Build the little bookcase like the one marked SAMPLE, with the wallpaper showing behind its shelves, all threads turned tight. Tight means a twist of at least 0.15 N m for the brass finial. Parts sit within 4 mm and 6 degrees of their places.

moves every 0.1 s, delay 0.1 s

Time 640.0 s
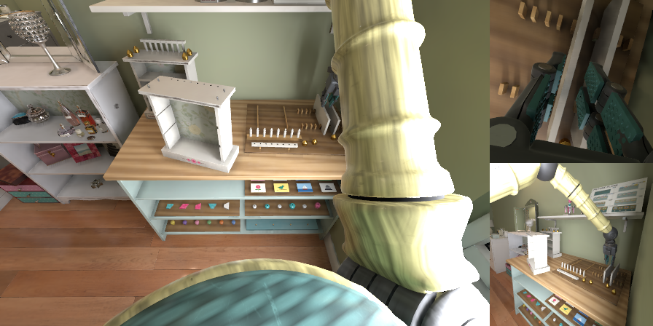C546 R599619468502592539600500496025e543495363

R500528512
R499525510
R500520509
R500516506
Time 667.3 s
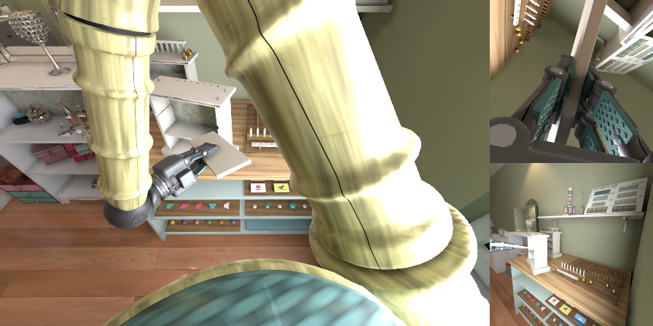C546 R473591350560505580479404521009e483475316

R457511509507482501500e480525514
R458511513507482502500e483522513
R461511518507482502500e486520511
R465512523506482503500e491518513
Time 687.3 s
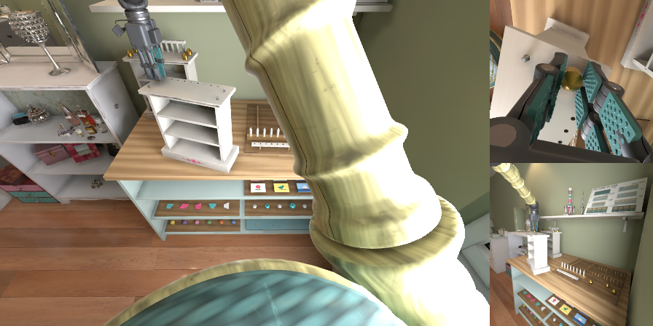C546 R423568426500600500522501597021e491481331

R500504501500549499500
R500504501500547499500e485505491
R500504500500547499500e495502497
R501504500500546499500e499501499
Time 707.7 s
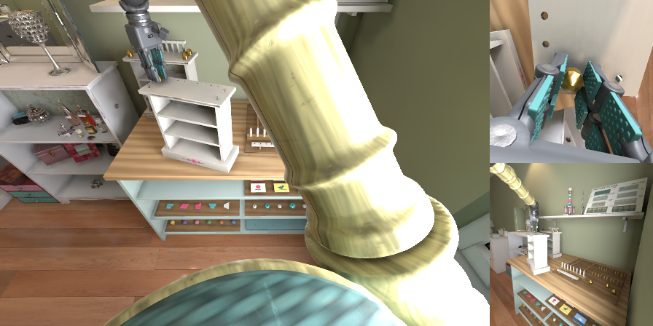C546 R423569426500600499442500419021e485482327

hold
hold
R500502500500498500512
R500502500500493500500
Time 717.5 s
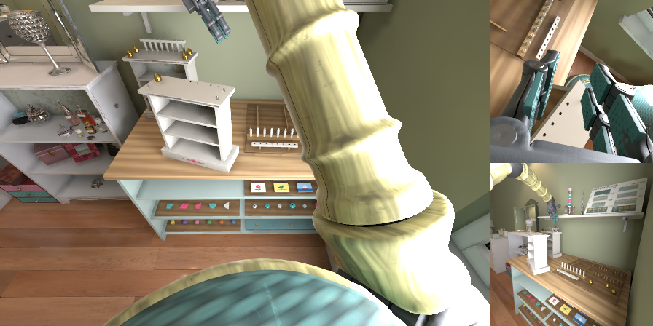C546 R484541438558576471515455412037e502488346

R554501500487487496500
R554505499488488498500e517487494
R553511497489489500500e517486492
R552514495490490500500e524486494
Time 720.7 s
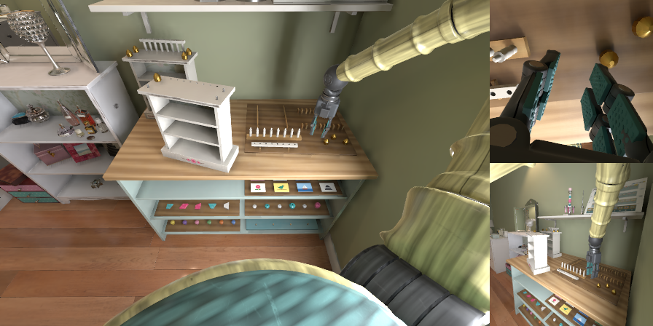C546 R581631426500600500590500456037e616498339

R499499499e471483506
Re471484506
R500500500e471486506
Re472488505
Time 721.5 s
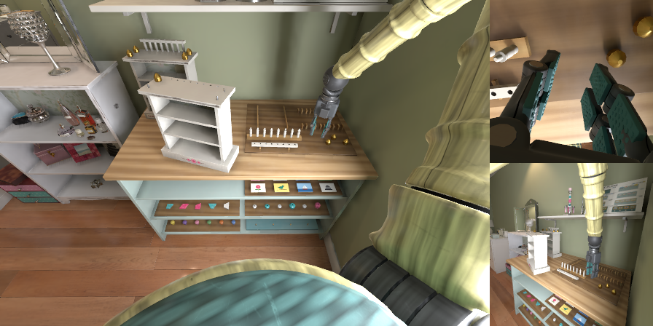C546 R582631426501600500590499456037e594486344

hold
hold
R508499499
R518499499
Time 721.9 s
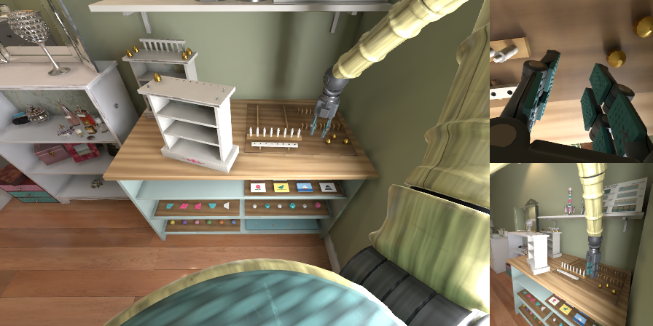C546 R582631426501600500590499456037e594486343

R527500499
R530500499
R525499500
R518498499
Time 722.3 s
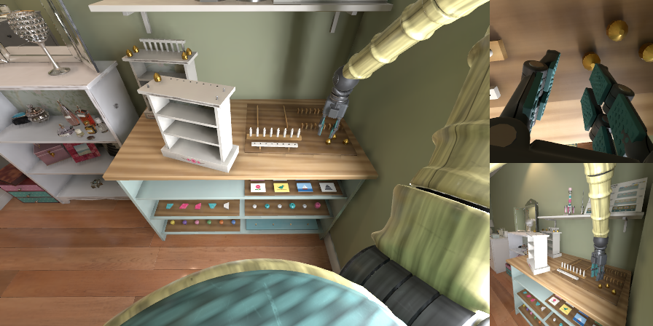C546 R592631426500600500590500456037e600488341

R508499499500500500500
hold
R500499499
R500499499
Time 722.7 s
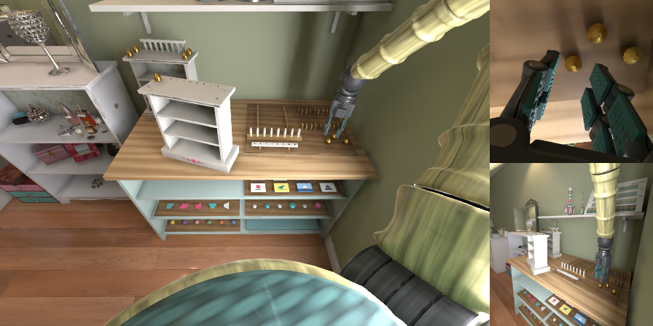C546 R597631426500600500590500456037e603488340

hold
R499500500
R499505500
R500513500
R501520500
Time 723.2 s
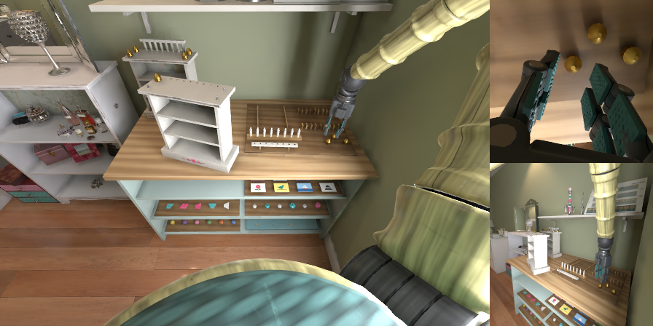C546 R597631426500600500590500456037e602489341

R501522500
R500519500
R500515499
R499509499
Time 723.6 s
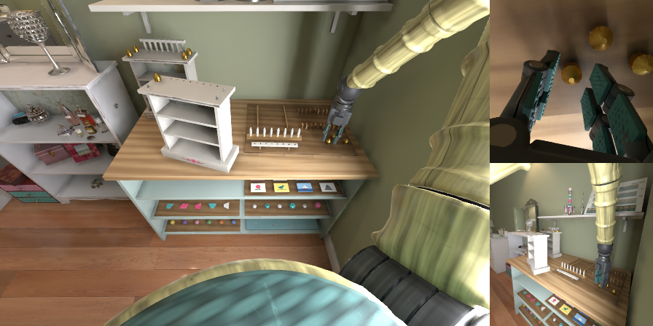C546 R597641426500600500590499456037e602493345

hold
hold
R500499500500500500480
hold
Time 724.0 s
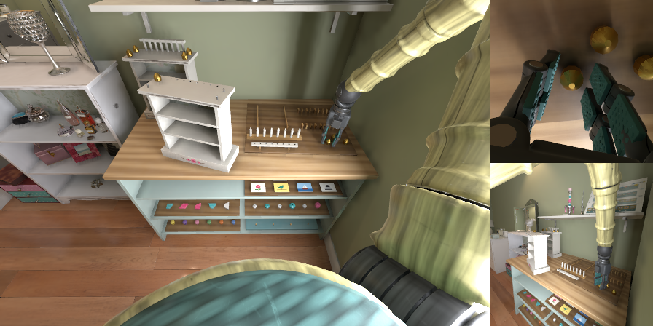C546 R597643426500600500590500456037e602495346

hold
hold
hold
hold
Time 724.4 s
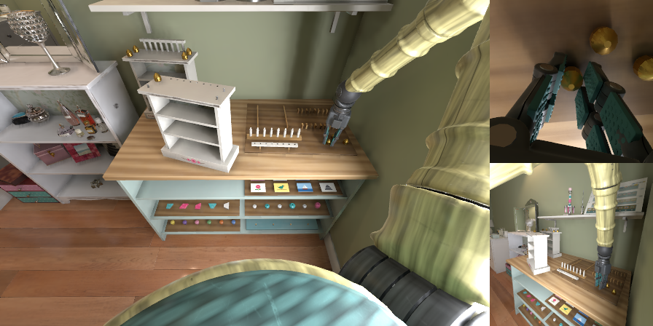C546 R598643426500600500590500456021e602495347

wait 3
R499499499
hold
R499498499
hold
hold
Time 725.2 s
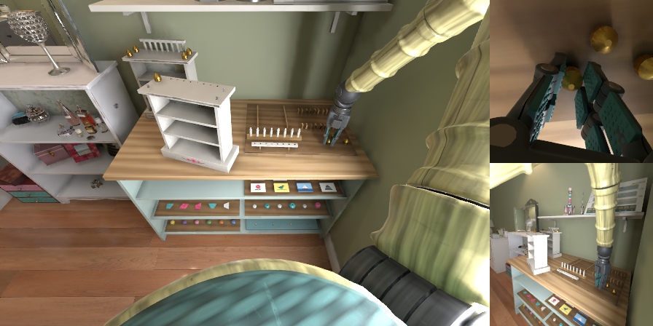C546 R597643426500600500590500456021e602495346

hold
R499488499e503494493
R499475499e503487487
R500465499e501483483
R500463499500499500500e501483482
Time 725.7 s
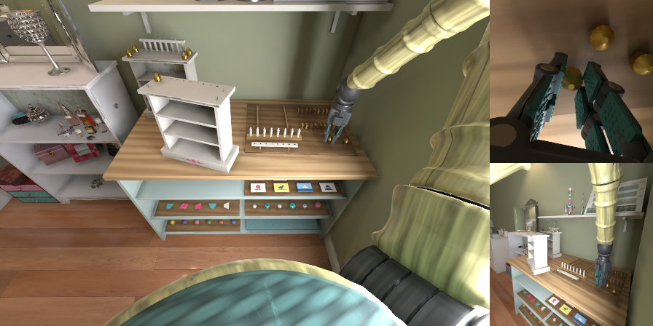C546 R597638425500600500590500456021e603492343

R501466498498495500500e506487482
R503469494496490500500
R504464490495484501500
R503455487494479502500
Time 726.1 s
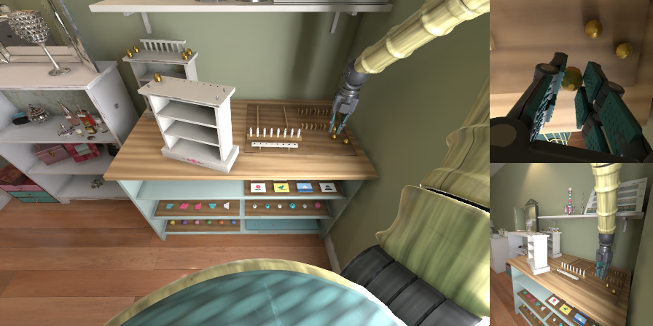C546 R598623424500600497593499463021e605486336

R500450484493477503500
R495450483493476503500e500484478
R490451482493475504500e480475482
R485451481493476504500e467471485
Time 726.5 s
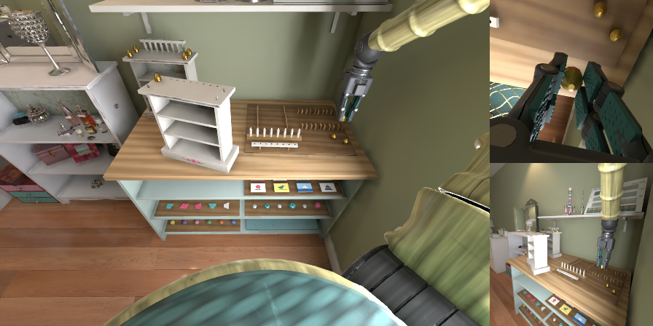C546 R598603418498599488600501496021e610480324

R480451480493476505500e463471486
R476453480493475506500e460472487
R473457482494475506500e458474488
R468460484494476507500e455477489
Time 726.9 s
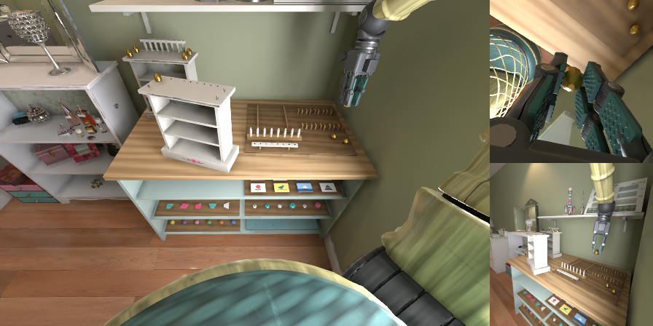C546 R591583410497598478594510532021e595468317

R463462484495476507500e453479489
R459464485496476508500e455482489
R457467486496476508500e474488488
R456471487497476509500e494494489
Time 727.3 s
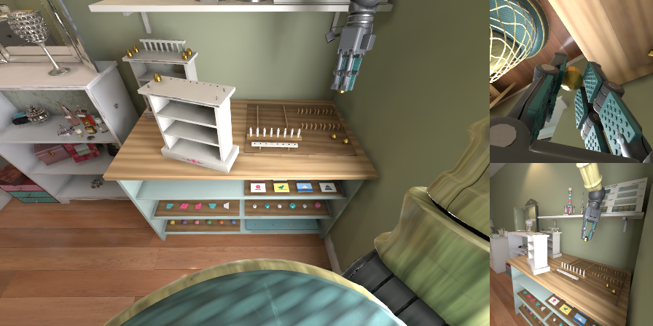C546 R575566403496596471575522562021e576458312

R454475489497476510500e504497491
R451477490498476510500
R448480492499477509500
R447482493499476509500
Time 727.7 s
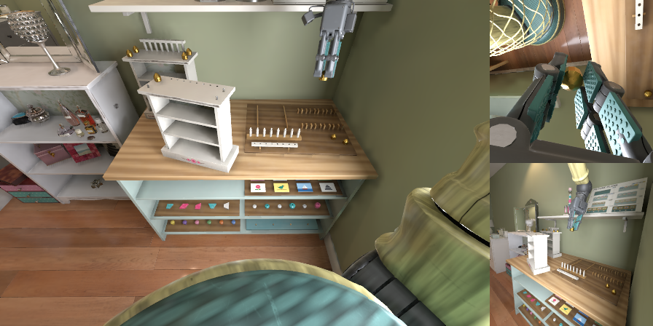C546 R555555398495594466545533583021e575456307

R447485495499476510500
R446488496500476510500
R445491497501477510500
R444492498502477510500e504509518
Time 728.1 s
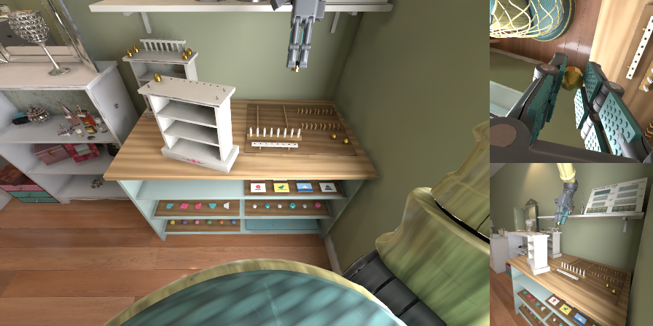C546 R533548396496593463509537593021e575457309

R444494500503476510500
R445497502503476510500
R444499503503476510500
R444500503504476509500
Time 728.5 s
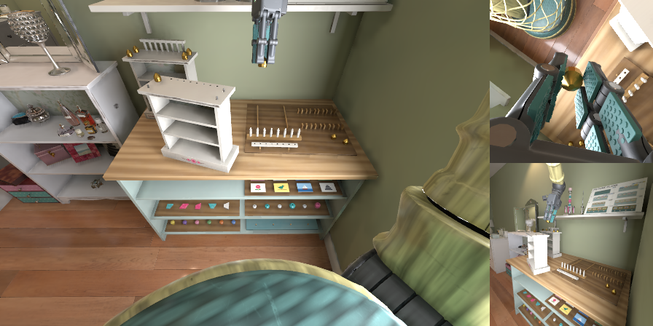C546 R509545396496594465471532590021e573460317

R445502504505477508500
R445503505505477508500
R446505506505476508500
R446507507506476507500
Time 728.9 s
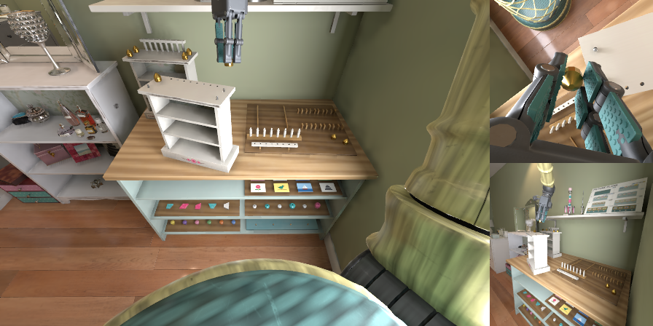C546 R489545398497595470442523578021e565464326

R447508508506476507500
R447509508506476506500
R447510510507476505500
R448511511507476505500
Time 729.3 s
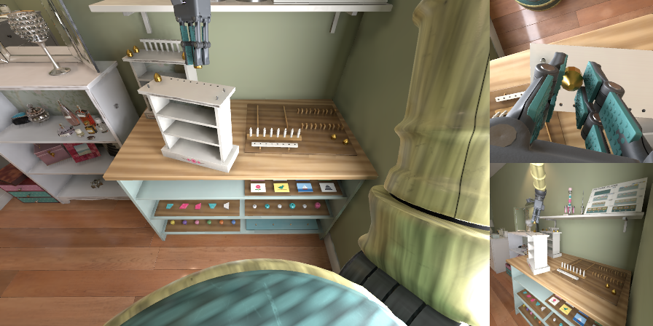C546 R464548401498597477413510549021e553468335

R448512511507475505500
R448513511508475504500
R449515512508476503500
R450515512508476502500
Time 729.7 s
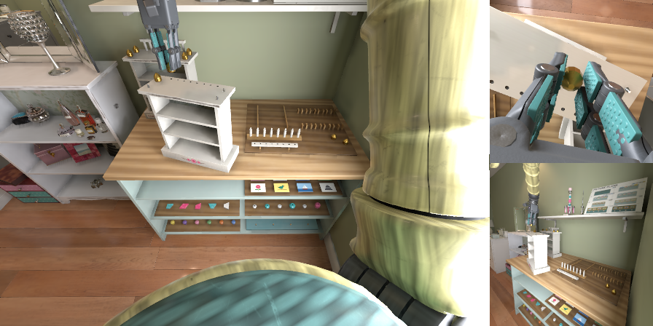C546 R442553406499599487401501515021e538475343

R455515513507478502500
R462514512506481501500
R473511508505486501500
R482508505503491501500
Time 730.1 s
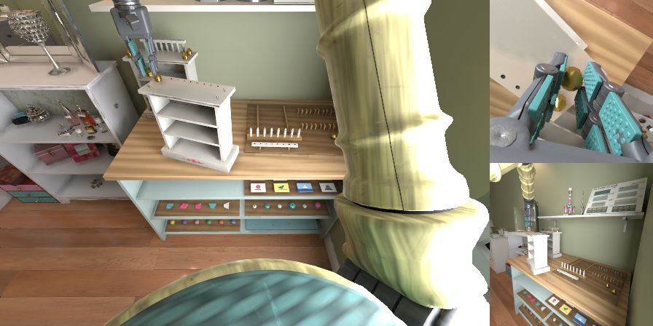C546 R425558411500600496401500485021e523482348

R491503502502495501500
hold
hold
hold
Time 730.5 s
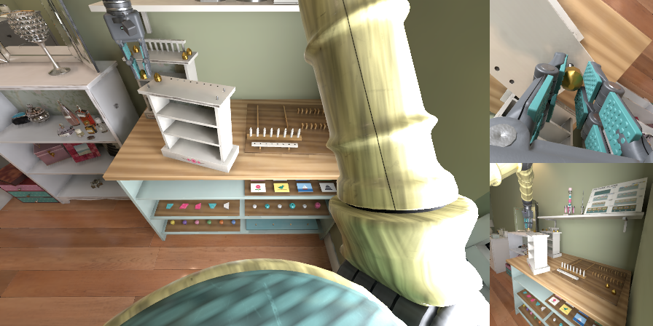C546 R419561413500600500404500473021e519484349

hold
R500501500
hold
R500501500
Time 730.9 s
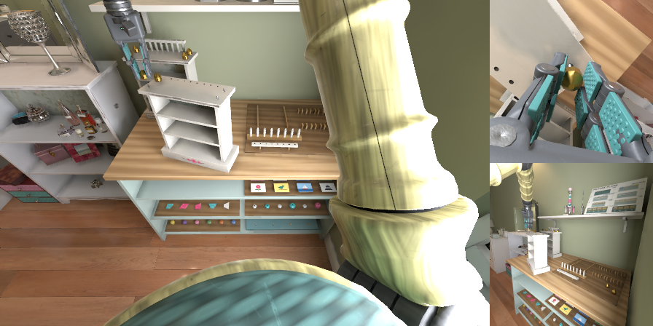C546 R419561413500600500404500474021e519484349

R500500500
hold
hold
R500506500
R500512500500500499500
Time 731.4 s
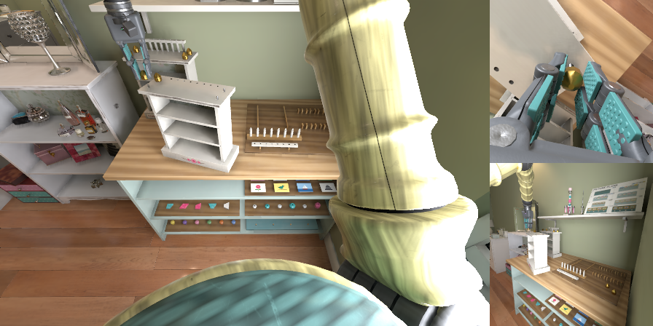C546 R419561413500600500404500474021e519484349

R500513500
R500510500
R500508499
R500506499500504500500
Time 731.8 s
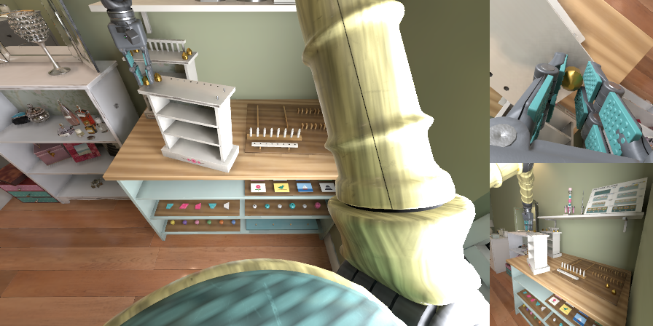C546 R419566413501600500404501474021e519486350

R500504500500522500500
R500502499500542500500
R499503499500552499500
R499503500500554499500
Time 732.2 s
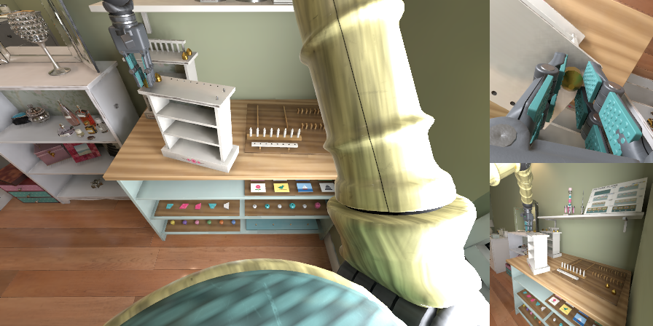C546 R419568413500600500400500496021e516483347

R500503500500553499500
R500503499501553499500
R500503499501553499500
R500503500500554499500
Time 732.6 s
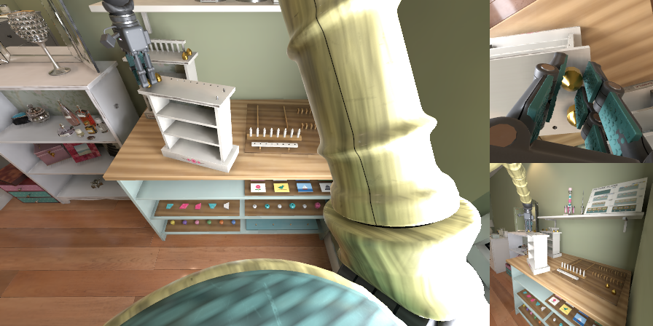C546 R419568413500600500434500575021e507479338

R500503500500553499500
R500503500500553499500
R500504500500553499500
R500504500501552499500
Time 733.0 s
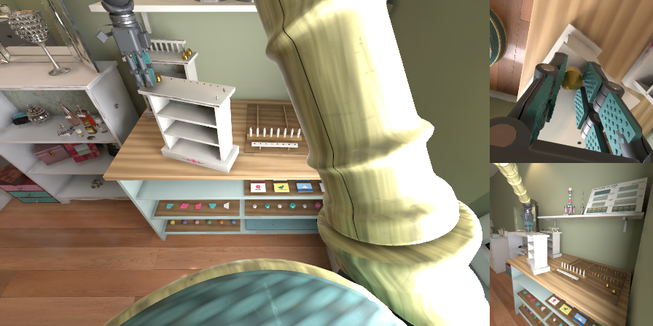C546 R419568413500600500508500600021e497476329

R500504500501550499500
R500504500500547499500
R500504500500545499500e485502489
R500504500500545499500e494501496
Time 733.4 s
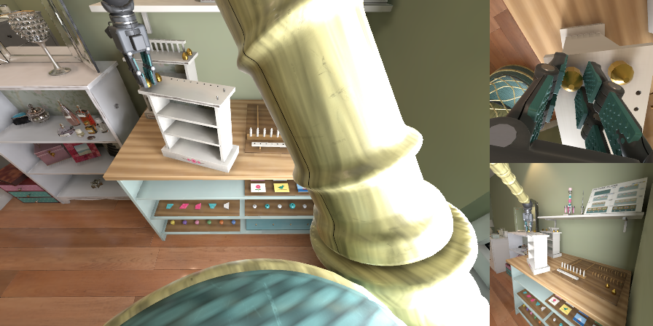C546 R419568414500600500573500568021e487476320

R500504500500544500500e499501500
R500504500500544500500e499501500
R500504500500544500500e500501500
R500504500500545499500e502500502
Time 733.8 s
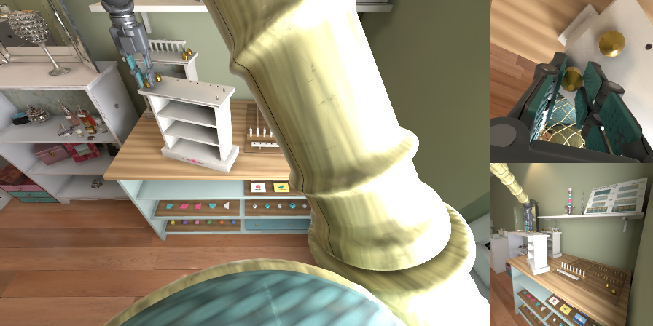C546 R419568413500600500599500517021e485476319

R500504500500545499500e499501500
R500503500500544500500e499501500
R500503500500544500500e502501502
R500504500500544500500e500500501
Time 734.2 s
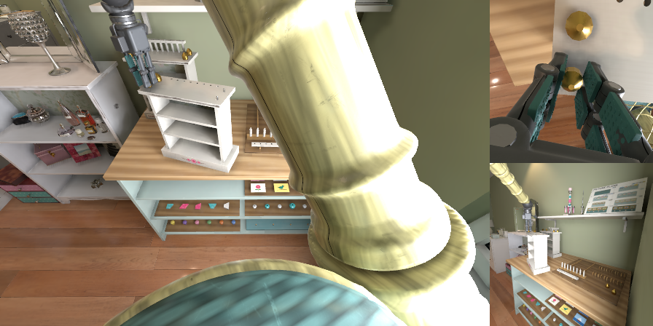C546 R419568413500600500584500445021e485476319

R500504500500544500500e498500499
R500504500500545499500e498501499
R500503500500545499500e500501501
R500503500500544499500e500501500
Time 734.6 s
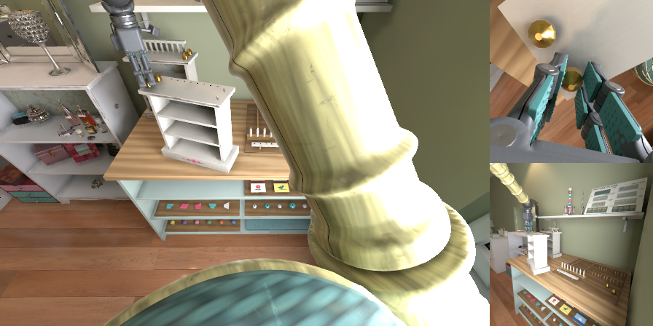C546 R419568413500600500532500405021e485476319

R500503500500540500500e500501501
R500503500500529500500e502500502
R500503500500517500500
R500503500500508500500
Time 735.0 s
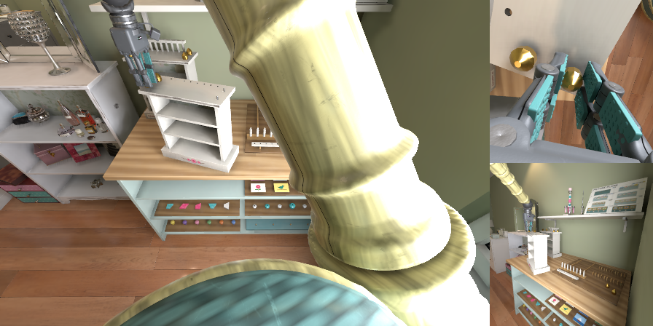C546 R419568413500600500477500403021e486476319

hold
hold
R500503500500493500512
R500503500500484499500
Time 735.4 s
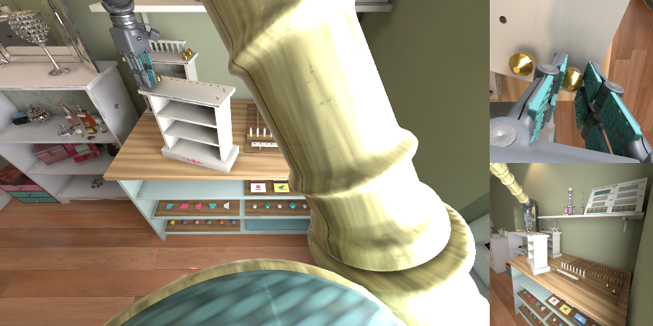C546 R419568413500600500470500405021e485476319

R500502500500469500500e517499514
R500500499500455500500
R501499500500449500500
R500500500499448500500e527501523
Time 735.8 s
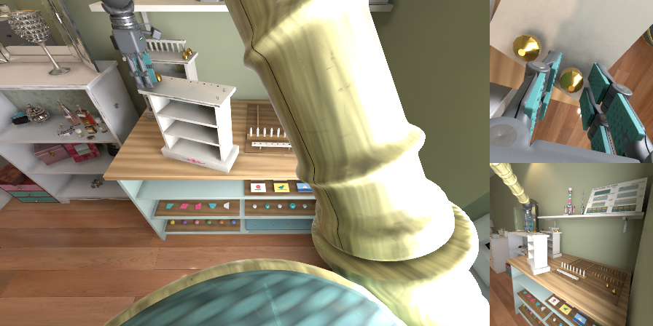C546 R419568413501600500514500401033e491476324

R499500499499447501500
R500499500499448501500
R500499500500448500500
R499500499500448500500e523509523
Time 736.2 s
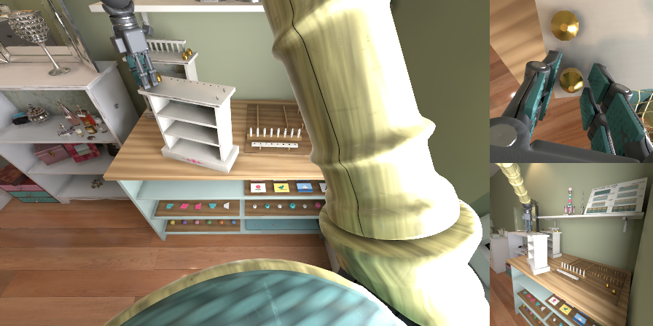C546 R419569413501600500580499440033e502477334

R499500499499448500500
R501500501499448500500
R500499500500447500500
R499500499500447501500e520513522
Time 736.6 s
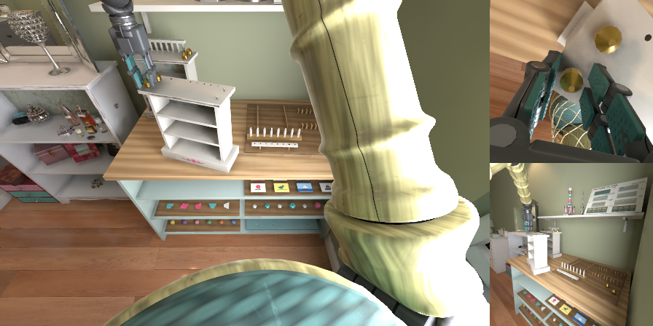C546 R419569413501600500599499514033e511481343

R500500499499448500500
R501500501499448500500
R499500500500448500500e516516520
R499499499500448500500
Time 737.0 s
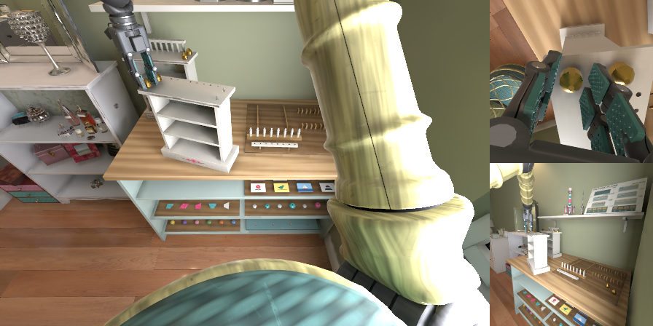C546 R419569413501600500559500581033e519487351

R500500500499448500500
R501500500499448500500
R500500499500448500500e512518516
R500500499500448500500
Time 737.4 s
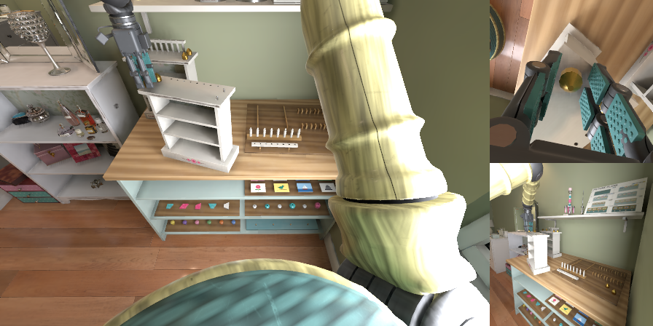C546 R419569413501600500484500599033e524494359

R500500500499448500500
R499500500499448500500e507516513
R499500500500447500500
R500500500500448500500e507517512
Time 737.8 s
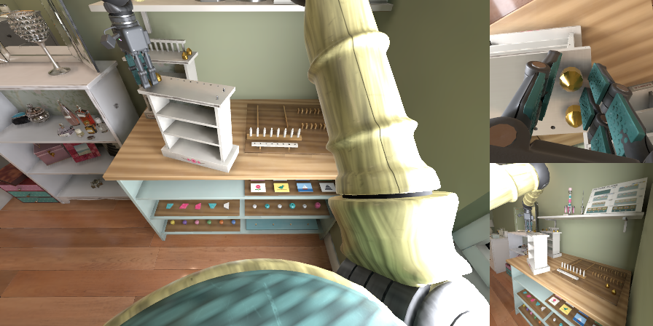C546 R419569413501600500419501558033e528501365

R501500500500448500500
R500500500500451500484
R500500500499471500500
R499499499499495500500
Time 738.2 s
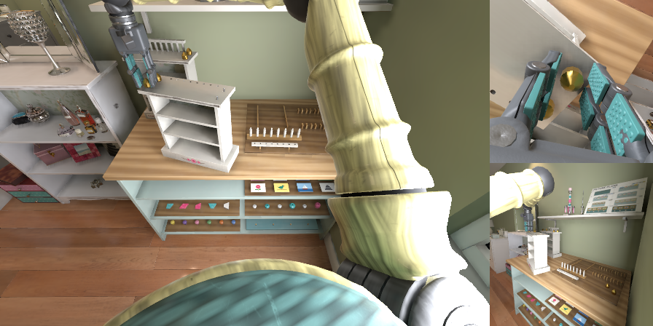C546 R419569413501600500401501485029e530507369

R500500499500522500500e499496498
R500500499501543500500
R500500499501552500495
R499500499500555500500e495485489
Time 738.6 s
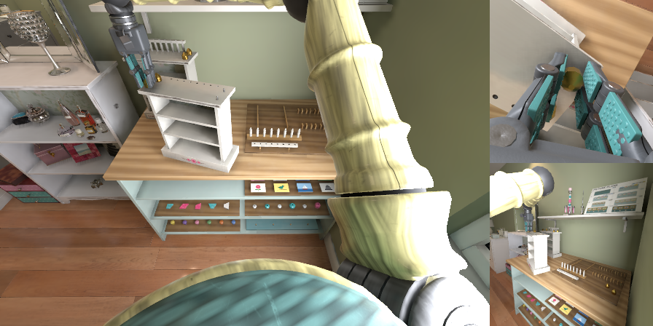C546 R419569413501600500401501510021e530506368

R499500500500555500500
R500500500500555500500
R500500499501556500500e492483486
R499500499501555499500
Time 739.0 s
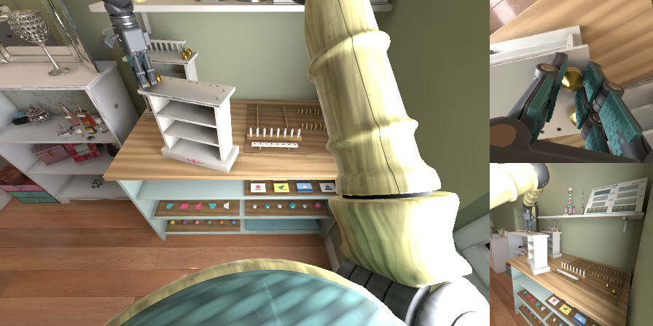C546 R419569413500600499440501580021e527498363

R500501500500555500500
R499501500500555500500e489484484
R500501500500556500500
R499501500500555499500e486484482
